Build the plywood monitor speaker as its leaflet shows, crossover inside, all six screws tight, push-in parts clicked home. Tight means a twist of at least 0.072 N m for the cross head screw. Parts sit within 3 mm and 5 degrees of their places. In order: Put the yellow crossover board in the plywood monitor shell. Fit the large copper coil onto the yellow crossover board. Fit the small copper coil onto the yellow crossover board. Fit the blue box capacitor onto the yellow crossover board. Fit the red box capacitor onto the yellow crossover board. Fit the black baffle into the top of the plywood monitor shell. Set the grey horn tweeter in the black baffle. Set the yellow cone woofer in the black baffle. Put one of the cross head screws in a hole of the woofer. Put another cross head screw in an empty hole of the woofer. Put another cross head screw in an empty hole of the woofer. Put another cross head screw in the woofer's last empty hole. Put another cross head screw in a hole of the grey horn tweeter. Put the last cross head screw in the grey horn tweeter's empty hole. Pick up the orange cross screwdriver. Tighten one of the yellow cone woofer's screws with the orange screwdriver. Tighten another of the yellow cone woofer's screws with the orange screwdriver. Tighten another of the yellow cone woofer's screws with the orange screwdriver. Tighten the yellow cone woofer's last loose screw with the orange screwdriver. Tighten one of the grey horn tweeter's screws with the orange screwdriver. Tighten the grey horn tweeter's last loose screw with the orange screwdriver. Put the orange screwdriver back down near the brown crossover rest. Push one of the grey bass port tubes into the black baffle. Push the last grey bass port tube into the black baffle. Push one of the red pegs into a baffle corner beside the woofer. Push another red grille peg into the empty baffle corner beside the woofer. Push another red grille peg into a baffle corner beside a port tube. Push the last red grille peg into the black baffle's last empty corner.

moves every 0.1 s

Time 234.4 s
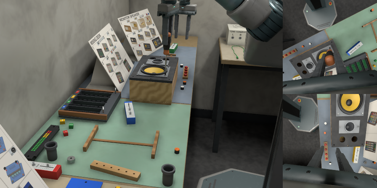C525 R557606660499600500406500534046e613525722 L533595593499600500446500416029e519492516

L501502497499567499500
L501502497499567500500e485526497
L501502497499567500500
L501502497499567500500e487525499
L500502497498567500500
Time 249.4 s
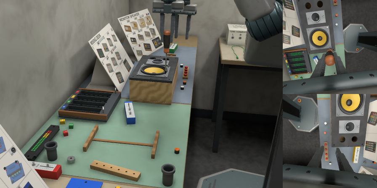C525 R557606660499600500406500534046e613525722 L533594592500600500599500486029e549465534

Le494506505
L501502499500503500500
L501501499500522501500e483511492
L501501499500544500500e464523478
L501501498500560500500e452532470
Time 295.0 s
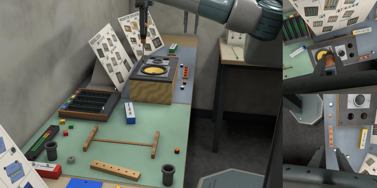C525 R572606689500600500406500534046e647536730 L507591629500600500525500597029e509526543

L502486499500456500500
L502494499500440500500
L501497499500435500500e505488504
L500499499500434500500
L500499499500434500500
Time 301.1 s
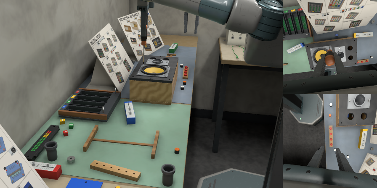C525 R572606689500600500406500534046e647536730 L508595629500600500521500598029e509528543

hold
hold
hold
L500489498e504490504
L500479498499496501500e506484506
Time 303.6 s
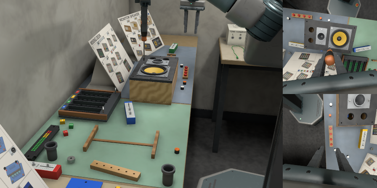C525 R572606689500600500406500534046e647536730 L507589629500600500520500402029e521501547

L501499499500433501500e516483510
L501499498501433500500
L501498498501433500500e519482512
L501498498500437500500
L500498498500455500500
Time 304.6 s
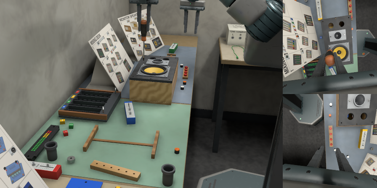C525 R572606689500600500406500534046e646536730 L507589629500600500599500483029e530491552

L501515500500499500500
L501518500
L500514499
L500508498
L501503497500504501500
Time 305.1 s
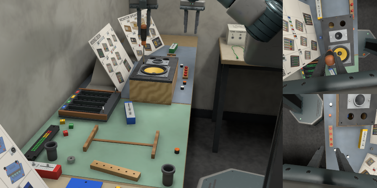C525 R572606689500600500406500534046e647536730 L507595629500600500599500484029e528494553

L501501498500523501500e494507499
L501501498500544500500
L500501498500560500500e482520493
L499501498500566499500
L500501498500567499500e482523493
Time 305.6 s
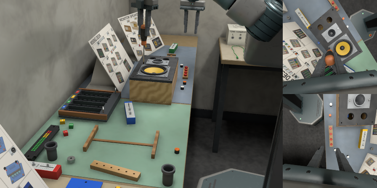C525 R572606689500600500406500534046e646536730 L507595629500600500572500430029e524498550

L500501498500567500500
L501501498500568500500e485522495
L500501498500568500500
L500501498500568500500e487522496
L500501497500568500500
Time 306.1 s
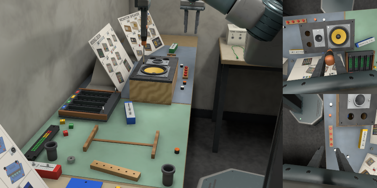C525 R572606689500600500406500534046e647536730 L507595629500600500480500402029e517507546

L500501497500568500500e490520499
L500501498500567500500
L500501498499567500500
L500501498499568500500e492521501
L500501497500568500500
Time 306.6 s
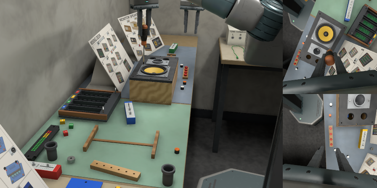C525 R572606689500600500406500534046e647536730 L507595629500600500407500465029e513515545

L500501497500568500500e494516500
L500501497500568500500
L500501498500568501500
L500501498499568501500e496515503
L500501498500568501500
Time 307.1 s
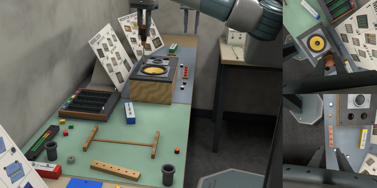C525 R572606689500600500406500534046e647536730 L507595629500600500420500560029e511521543

L500501498500567501500e497513502
L500501498500567501500
L500501498500568501500e497514503
L499501498500564501500
L499501498500546500500
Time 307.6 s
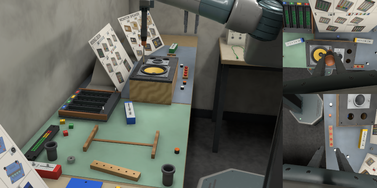C525 R572606689500600500406500534046e647536730 L508595629500600500498500600029e509526543

hold
hold
L500501498500502501500
hold
L500499498
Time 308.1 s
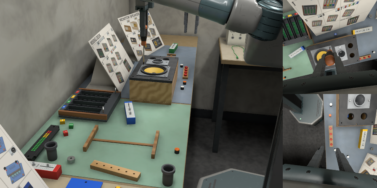C525 R572606689500600500406500534046e647536730 L507595629501600500528500596029e509528543

L500489498e503492502
L500479498500497501500e504487501
L500478498500478501500e505484502
L502486498500456500500e505486503
L501495498500441500500e505488504
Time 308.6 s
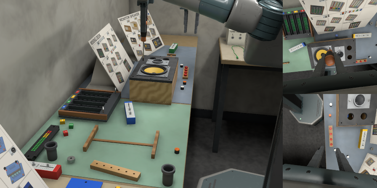C525 R572606689500600500406500534046e647536730 L507590629500600500506500600029e510523543

L500498499500435500500e505489503
L500499499500434500500
L501499499500433500500e505489503
L501499498500433500500
L501499498500433500500e506487503
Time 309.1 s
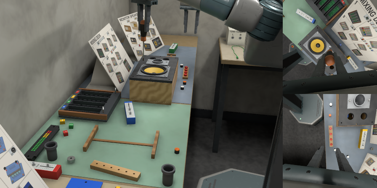C525 R572606689500600500406500534046e647536730 L507590629500600500420500560029e512517544

L501498498500433500500
L501499499500433500500e507486504
L501498499500433500500
L501498499501433500500e508485504
L500499498500433500500
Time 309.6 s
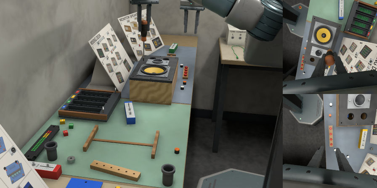C525 R572606689500600500406500534046e647536730 L507590629500600499403500474029e515511545

L501499498500433500500e510484505
L501499498500433500500
L501498499500433500500e512482507
L501498499500433500500
L500498499500433500500
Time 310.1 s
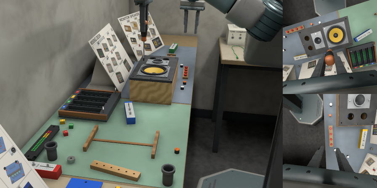C525 R572606689500600500406500534046e647536730 L507590629501600500480500402029e519503546

L500498498500433501500e514483508
L501499498500433501500
L501498498500433501500e518481511
L501499498501433500500
L501498499501433500500e519483513
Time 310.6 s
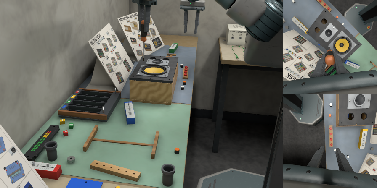C525 R572606689500600500406500534046e647536730 L507590629500600500572500431029e526495550

L500499499501437500500
L500498499500455500500
hold
hold
L501499498
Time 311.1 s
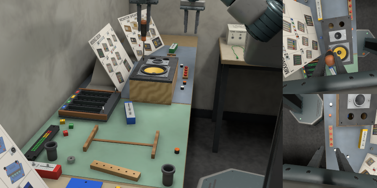C525 R572606689500600500406500534046e646536730 L507589629500600500599500483029e531490553

hold
L502500498
L502507499e495508503
L501515499500499500500e489515502
L501517499e488517502
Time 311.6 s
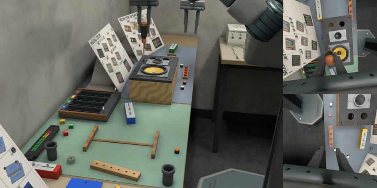C525 R573606689500600500406500534046e647536730 L507593629500600500599500484029e530492553

L500514498
hold
L501502497500504501500
L501501498500523501500
L501501498500544500500e487516495
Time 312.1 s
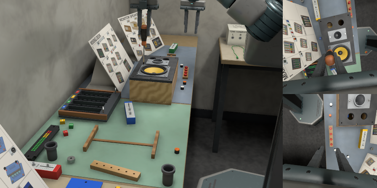C525 R573606689500600500406500534046e647536730 L508595629499600500595501470029e527495552

L500501498500559499500
L500501498500565499500
L500501497500567500500e482523493
L500501497500568500500
L500501498500568500500e486522496
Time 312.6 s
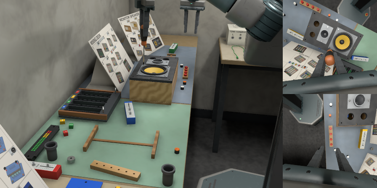C525 R572606689500600500406500534046e647536730 L507595629500600501530501405029e520502547

L500501498499568500500
L500501498499568500500e488522499
L500501498499568500500
L500501497500568500500e489521498
L500501497500568500500
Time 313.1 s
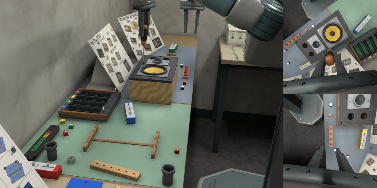C525 R572606689500600500406500534046e647536730 L507595629500600501435500424029e515511545

L500501497499568500500e493518500
L500501498499568500500
L500501498499567500500
L500501497499567500500e494518501
L500501497500568500500
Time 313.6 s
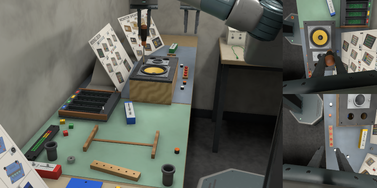C525 R572606689500600500406500534046e647536730 L507595629500600500401500514029e512518544

L500501497500568501500e496514503
L501501497500568501500
L500501498499568501500
L500501498499568501500e497514503
L500501498499568500500
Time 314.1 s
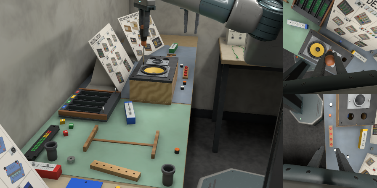C525 R572606689500600500406500534046e647536730 L507595629500600500459500591029e510524543

L500501497500568501500e497512502
L500501497500564501500
L500501497500545500500
L500501498499524500500
hold
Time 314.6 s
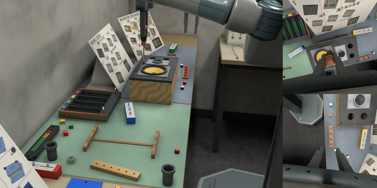C525 R572606689500600500406500534046e647536730 L507595629500600501526499597029e509528543

L500501498
hold
L500499497
L500489497
L500479497500496501500e504487502
L501479498500478501500e506482504
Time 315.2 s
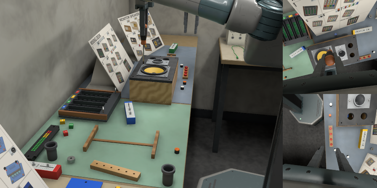C525 R572606689500600500406500534046e647536730 L507594629500600500528500596029e509527543

L502487499500456500500e505486502
L502495499500441500500e505488503
L500498499500435500500e504490503
L500499499500434500500
L500499499500433500500e505489503
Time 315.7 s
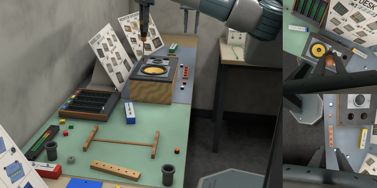C525 R572606689500600500406500534046e647536730 L507590629500600500459500591029e511520543

L501498498500433500500
L501498498500433500500e506487503
L501498498500433500500
L501499498500433500500e507486503
L501499499500433500500
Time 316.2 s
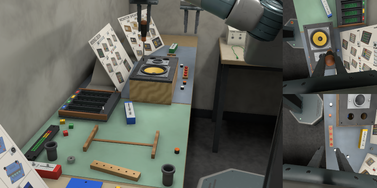C525 R572606689500600500406500534046e647536730 L507590629500600500401500514029e513514544

L501499499500433500500e508485504
L501498498500433500500
L501498498500433500500e509484505
L501499498500433500500
L500499499500433500500e512483507
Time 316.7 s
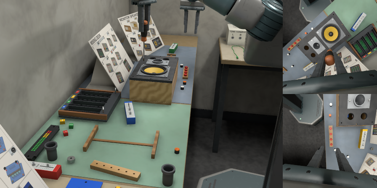C525 R572606689500600500406500534046e647536730 L507590629500600500435500424029e517507545

L500499499500433500500
L500498498500433501500
L501498498500433501500e513483508
L501498498501433501500
L501498499501433500500e516482510
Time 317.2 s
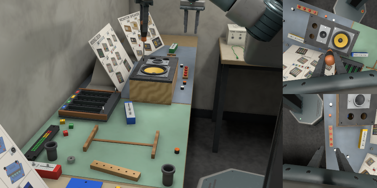C525 R572606689500600500406500534046e647536730 L507590629500600499530499405029e522499548

L501499498500433500500
L501499499500433500500e519483514
L501498499500437500500
L500498498501455501500
hold
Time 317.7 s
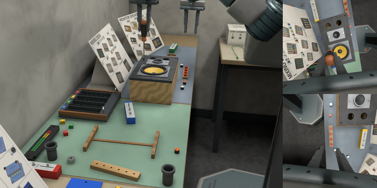C525 R572606689500600500406500534046e647536730 L507590629500600500597500477029e530491552

L500499498500492500500
L501499498
hold
hold
L501507500
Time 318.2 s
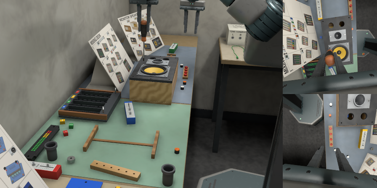C525 R572606689500600500406500534046e646536730 L507590629500600500599500484029e530491552

L501515501e490517503
L501518500e488519503
L500513499
L500506498
L501502498501504500500
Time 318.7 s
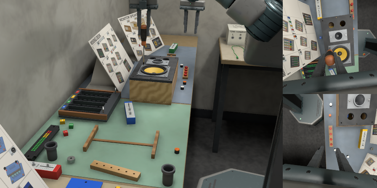C525 R572606689500600500406500534046e647536730 L507595629500600499599499484029e527495552

L501501498501522501500
L501501498501544500500e487516495
L500501498500559500500
L500501499500565500500
L500501498500567500500e483523494
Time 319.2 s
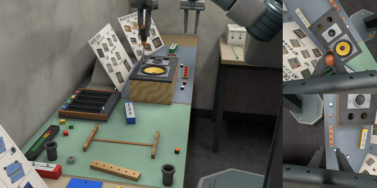C525 R572606689500600500406500534046e646536730 L507595629500600500579500438029e522500549

L500501498500568500500
L500501498500568500500e486522496
L500501498500567500500
L500501498500567500500e488521497
L500501498500568500500
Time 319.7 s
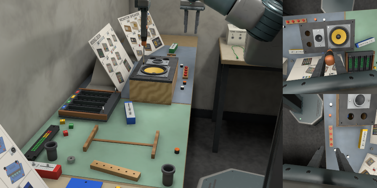C525 R572606689500600500406500534046e647536730 L507595629500600500491500400029e517509546

L500501498500568500500e490520499
L500501498500568500500
L500501498500567500500e493518501
L500501498500567500500
L500501498500567500500
